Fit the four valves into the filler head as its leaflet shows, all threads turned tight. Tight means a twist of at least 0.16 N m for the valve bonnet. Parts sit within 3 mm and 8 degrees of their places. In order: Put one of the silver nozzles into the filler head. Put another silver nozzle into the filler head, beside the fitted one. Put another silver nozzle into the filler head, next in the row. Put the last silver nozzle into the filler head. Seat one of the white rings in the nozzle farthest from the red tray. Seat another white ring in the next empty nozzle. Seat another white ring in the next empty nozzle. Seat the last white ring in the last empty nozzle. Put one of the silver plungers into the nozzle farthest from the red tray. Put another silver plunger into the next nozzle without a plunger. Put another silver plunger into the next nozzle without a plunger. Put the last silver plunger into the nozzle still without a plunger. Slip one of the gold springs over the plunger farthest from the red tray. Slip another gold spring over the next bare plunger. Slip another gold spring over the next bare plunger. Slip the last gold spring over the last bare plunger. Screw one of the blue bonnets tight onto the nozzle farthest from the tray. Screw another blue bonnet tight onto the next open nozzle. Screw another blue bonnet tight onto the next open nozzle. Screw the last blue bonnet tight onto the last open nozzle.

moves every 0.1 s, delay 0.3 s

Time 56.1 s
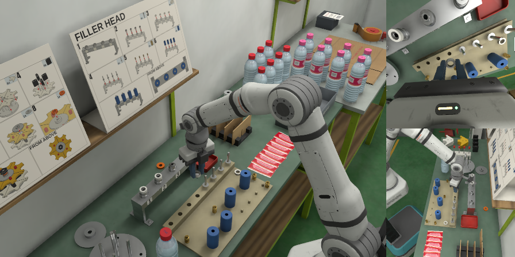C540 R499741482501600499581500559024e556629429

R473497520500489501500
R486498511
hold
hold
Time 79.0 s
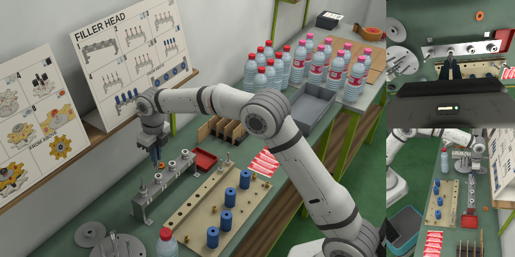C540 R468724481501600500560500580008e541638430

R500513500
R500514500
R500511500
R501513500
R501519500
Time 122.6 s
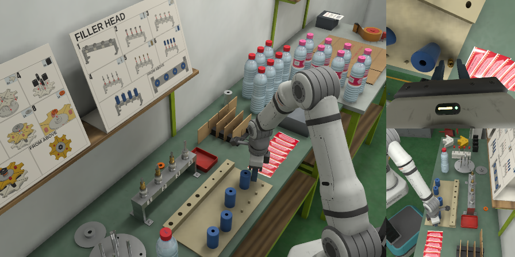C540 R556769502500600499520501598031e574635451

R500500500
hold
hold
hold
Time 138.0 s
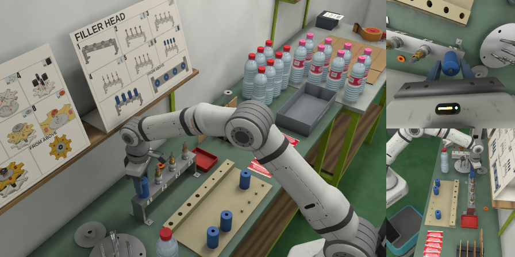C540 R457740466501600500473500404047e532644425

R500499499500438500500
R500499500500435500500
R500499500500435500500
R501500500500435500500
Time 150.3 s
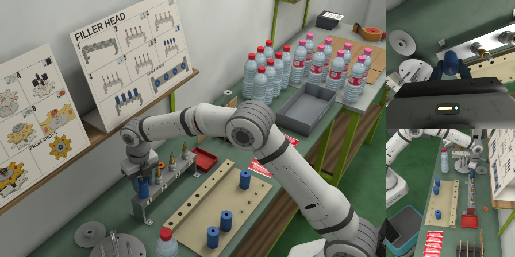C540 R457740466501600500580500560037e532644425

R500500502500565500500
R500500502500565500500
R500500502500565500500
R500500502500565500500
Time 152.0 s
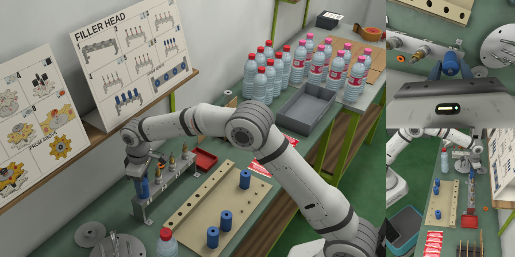C540 R457741466500600500474500403047e532644425

R500500500500443500500
R500499500500436500500
R500500500500435500500
R500500500500435500500
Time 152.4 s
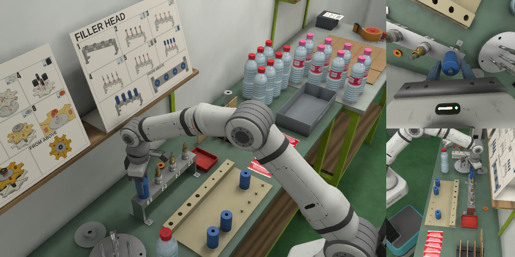C540 R457741466500600500495500400047e532644425

R500500500500435500500
R500499500500436500500
R500499500500436500500
R500500500500435500500
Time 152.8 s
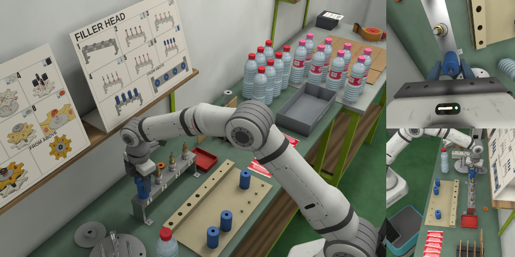C540 R457741466500600500575500433047e532644425

R500500500500435500500
R500500500500435500500
R500500500500435500500
R500500500500435500500
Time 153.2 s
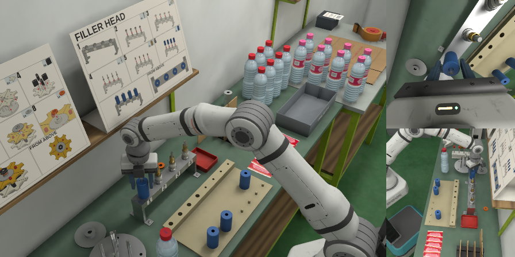C540 R457741466500600500599500516047e532644425

R501500500500435499500
R501500500500435500500
R500500500500435500500
R500499500500436500500
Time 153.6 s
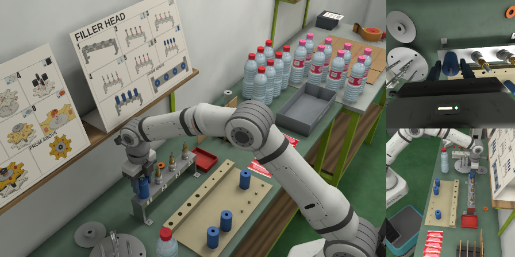C540 R457741466500600499549500587047e532644425

R500499500500436500500
R500500500500435500500
R500500500500435500500
R500500500500435500500
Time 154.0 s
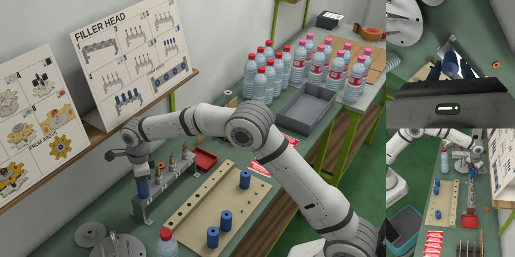C540 R457741466501600499462501593047e531644426

R500500500500435500500
R500500500500435501500
R500500500500435501500
R500499500500436500500
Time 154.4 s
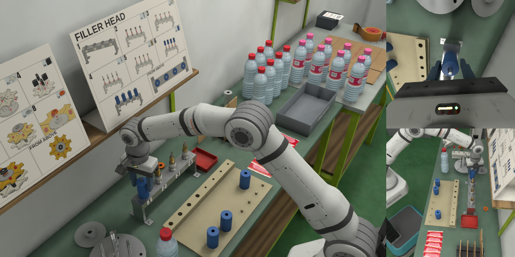C540 R457741466501600500404501528047e531644425

R501499500500449500500
R500500500500472500500
R500500500500491500460
R500500500500500500460
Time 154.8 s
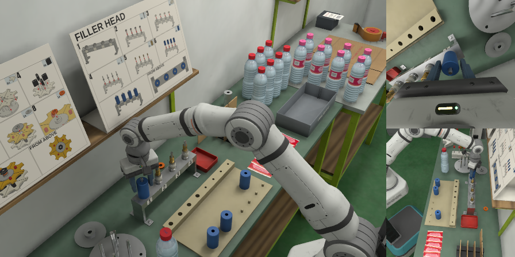C540 R457741466501600500418500443047e531644425

R500500500500501500460
R501500500500500500460
R500499500500500500490
R500499500500500500490
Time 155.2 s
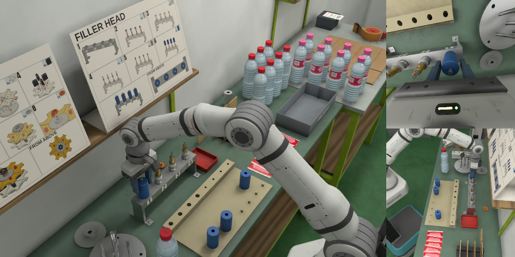C540 R457741466501600500435500424044e531644425

R500499500500513500490
R500499500500535500500
R500500500500553500500
R500500500500559500500
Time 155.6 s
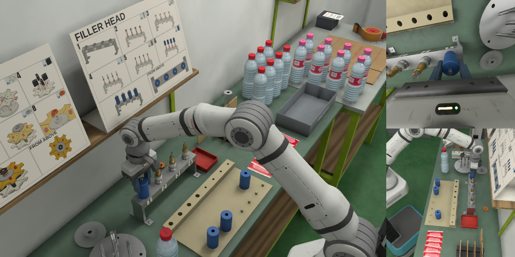C540 R457741466501600500434500425038e531644425

R500500500500560500500
R500500500500561500500
R500500500500561500500
R499500500500561500500
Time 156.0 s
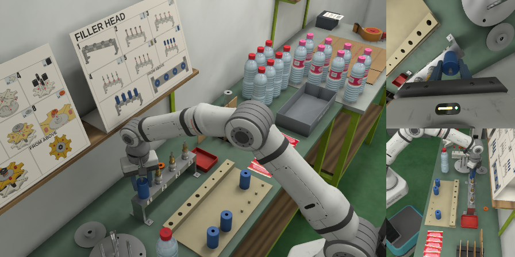C540 R457741466501600500403501476038e531644425

R499500500500560500500
R499500500500560500500
R499500500500560500500
R499500500500561500500
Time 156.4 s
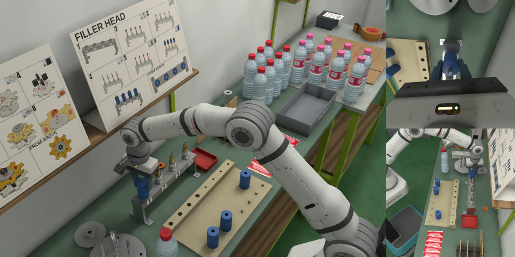C540 R457741466501600500417501556038e531644426

R499500500500561500500
R499500501500561500500
R499500501500560500500
R499500501500560500500
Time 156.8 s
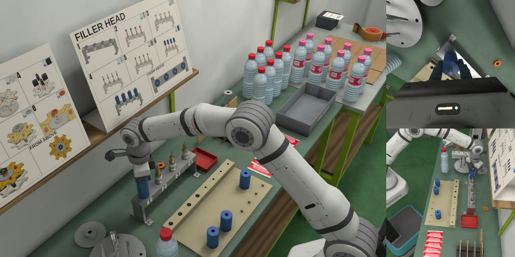C540 R457741466501600500486500599038e532644425

R499500501500561500500
R499500501500561500500
R499500501500561500500
R499500502500560500500
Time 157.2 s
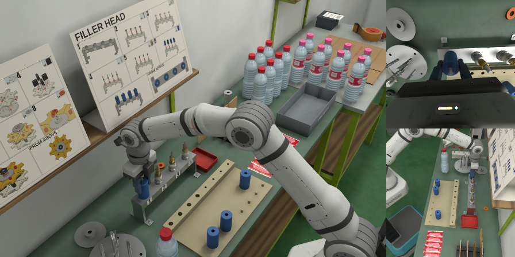C540 R457741466501600500564500577038e532644425

R499500502500557500500
R500499502500550500500
R500499502500545500500
R500499502500543500500
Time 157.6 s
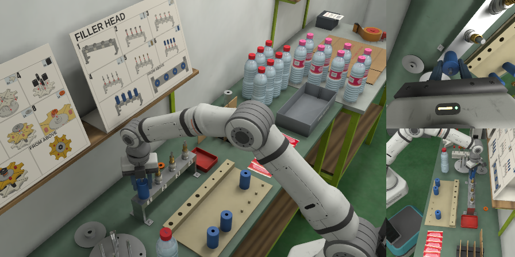C540 R457741466501600500600499504038e531644425

R500499501500543500500
R499500500500543500500
R499500500500536500490
R499500500500521500490
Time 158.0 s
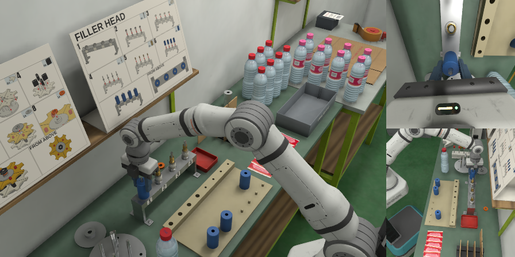C540 R457741466500600500582499443037e532644425

R499500500500508500490
hold
R500500501
hold
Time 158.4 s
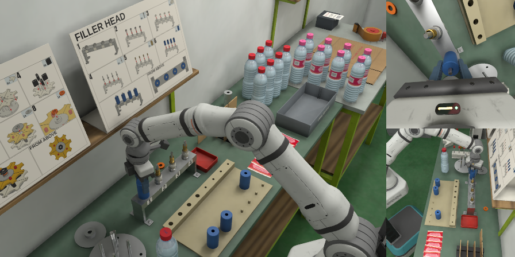C540 R457741466501600500550499413038e531644425

hold
R500500501500500500516
hold
hold
hold
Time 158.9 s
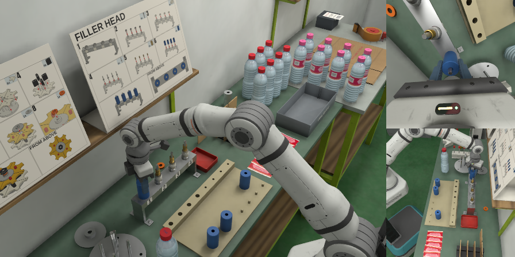C540 R457741466501600500548499412037e531644425

hold
hold
R500489500500494500500
R500477500500488500500
R501466500500482500500
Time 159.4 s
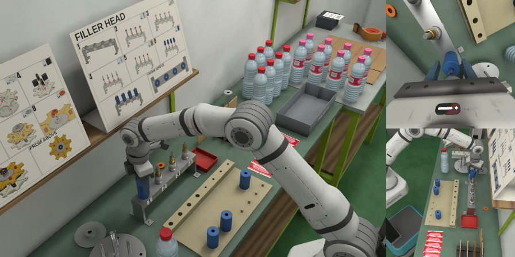C540 R457741466501600500548499412053e531644426

R503464498500479500500
R512472493500477500500
R523483486500475500500
R534497480500471500500
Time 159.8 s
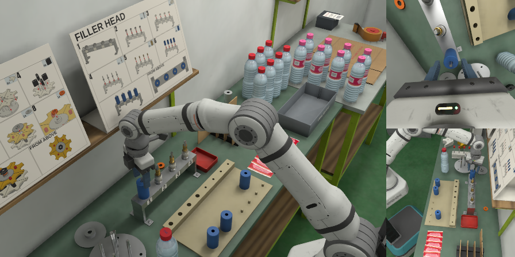C540 R457732466501600500563499422053e533642425

R538506477500467500500
R540512476500465499500
R539514477500465499500
R538516478499465500500
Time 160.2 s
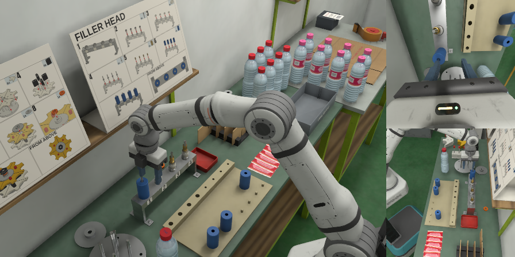C540 R467726460500600500587500451053e541634420

R537518479499464500500
R537519479500464500500
R537520478500464499500
R538522477500465499500
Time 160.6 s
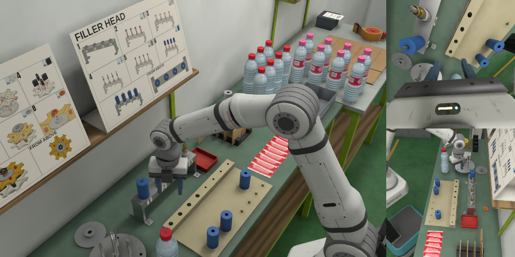C540 R482732451500600500600500498053e552626414

R538524477500465500500
R539525477500466500500
R538525477500468500500
R532522481500475499500
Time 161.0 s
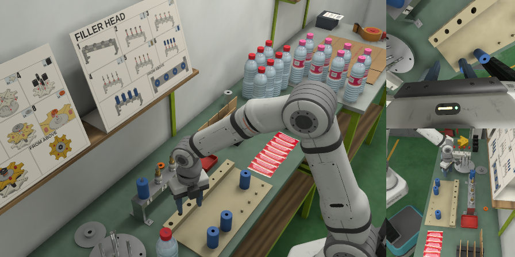C540 R495740443501600500591499541053e559621410

R523517486500483499500
R512509493500491500500
hold
hold
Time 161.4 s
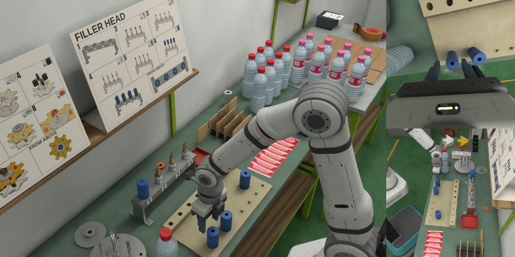C540 R511750433501600500564500577053e563619407

R500499500
hold
R500504500
R500512500
R500520500
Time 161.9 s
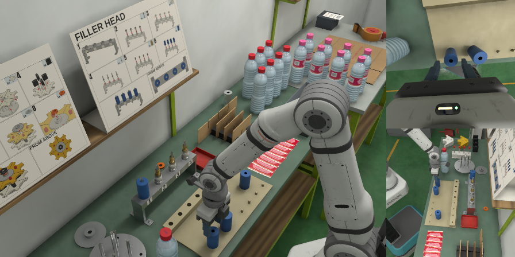C540 R513752432500600500560500580053e564619407

R500522500
R500520500
R500515500
R500509500
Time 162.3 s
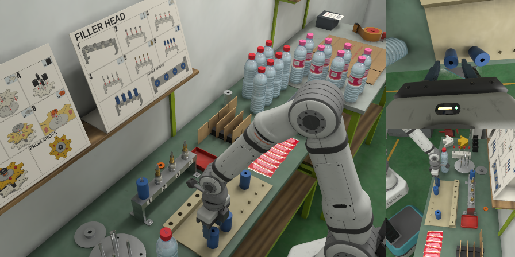C540 R513756432500600500560500580053e561620408

hold
hold
R500500500500500500460
R500500500500500500460
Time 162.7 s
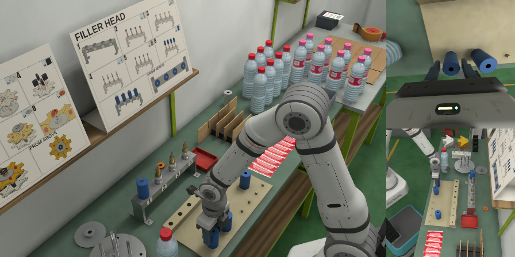C540 R513762432500600500560500580053e555623411

R500500500500500500460
R501499500500500500460
R501499500500500500490
R500500500500500500490
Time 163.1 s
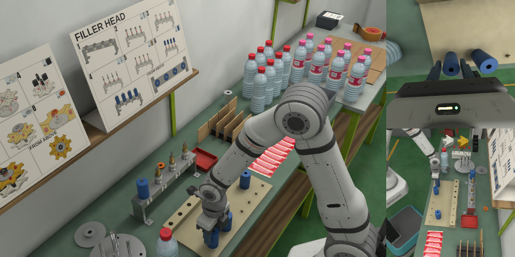C540 R513762432500600500560500580042e555623411

R500500500500500500490
hold
hold
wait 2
R496490503
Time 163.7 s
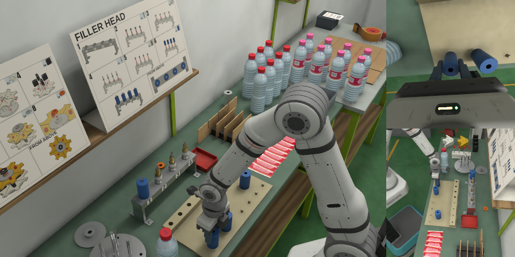C540 R514762432500600500560500580037e555623411

R492479508
R483468518
R476464526
R470461532
R469461534
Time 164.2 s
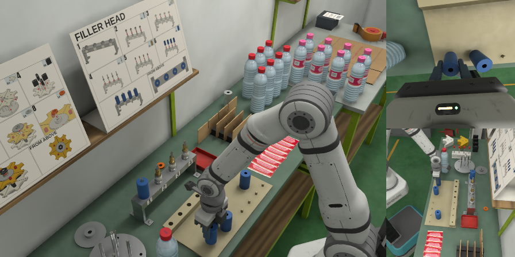C540 R511757434500600500560500580037e558622410

R468462535
R467464535
R467465535
R467465536500500500500
